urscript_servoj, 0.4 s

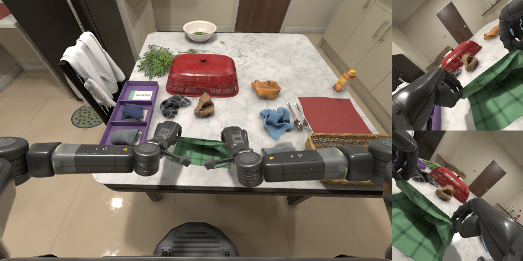R joints 62 42 -104 122 -10 -78 100, 441 -115 85, 41 2 -91, 91 5 41, 0, tips 15 47 121, 25 54 125, 5 56 124, -13 51 122, -28 53 109. L joints 61 40 -99 117 -9 -65 93, 461 76 85, 39 -10 -91, -89 22 -41, 0, tips 17 -45 122, 22 -58 125, 5 -57 124, -13 -53 121, -28 -55 109. Torso joints 319. Base. Head 0 52. Camera 78 0 641, 60 0 -80, 0 -100 0
servoj([1.0819, 0.7318, -1.8098, 2.1267, -0.1798, -1.3681, 1.7508]) # right
rq_move(255) # right
set_thumb([0.015, 0.047, 0.121]) # right
set_index([0.025, 0.054, 0.125]) # right
set_middle([0.005, 0.056, 0.124]) # right
set_ring([-0.013, 0.051, 0.122]) # right
set_little([-0.028, 0.053, 0.109]) # right
servoj([1.0676, 0.7029, -1.7345, 2.0415, -0.1512, -1.1384, 1.6150]) # left
rq_move(255) # left
set_thumb([0.017, -0.045, 0.122]) # left
set_index([0.022, -0.058, 0.125]) # left
set_middle([0.005, -0.057, 0.124]) # left
set_ring([-0.013, -0.053, 0.121]) # left
set_little([-0.028, -0.055, 0.109]) # left
set_torso([0.319])
set_base([0.000, 0.000, 0.0000])
set_head([0.0008, 0.9063])

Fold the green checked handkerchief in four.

servoj([0.9796, 0.7143, -1.8579, 2.1014, -0.4107, -1.4217, 1.8271]) # right
set_thumb([0.018, 0.067, 0.110]) # right
set_index([0.020, 0.039, 0.118]) # right
set_middle([0.005, 0.050, 0.121]) # right
set_ring([-0.013, 0.052, 0.122]) # right
set_little([-0.028, 0.054, 0.109]) # right
servoj([0.9533, 0.7153, -1.7549, 2.0322, -0.3980, -1.1472, 1.7060]) # left
set_thumb([0.019, -0.067, 0.110]) # left
set_index([0.020, -0.041, 0.118]) # left
set_middle([0.005, -0.051, 0.121]) # left
set_base([0.000, 0.000, -0.0001])
set_head([-0.0015, 0.9043])
